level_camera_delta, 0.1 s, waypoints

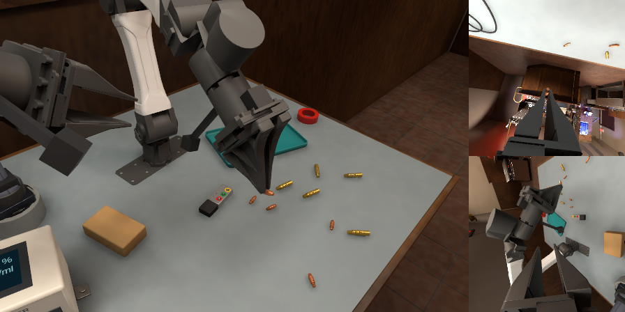R -110 199 325, 54 50 67, -25 86 -44, 26. L 55 340 366, 54 61 -58, 72 2 69, 6. Camera 527, 3 62 78, 100 -5 0

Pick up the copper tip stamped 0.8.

R500500500501501500500 L460461503493545460495
